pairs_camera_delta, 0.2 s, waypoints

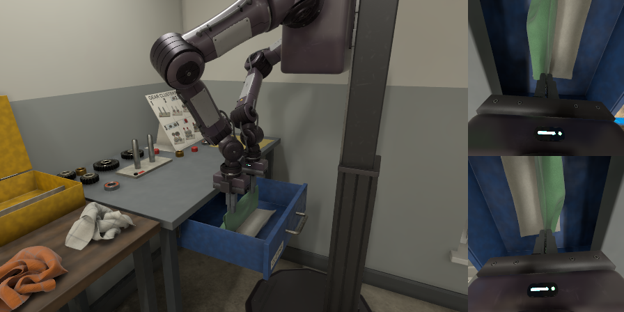R 65 126 1097, 1 95 33, -89 -14 43, 2. L -8 174 964, 1 95 32, 89 14 -43, 2. Base. Camera 1237, -1 -95 -32

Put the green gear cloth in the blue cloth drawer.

R: position x=+11 y=+13 z=-1 grip=-2 | L: position x=+11 y=+12 z=-2 rotation rx=+0.1 ry=+0.0 rz=+0.0 grip=-2 | base forward=+0 left=+0 turn_left=+0.0
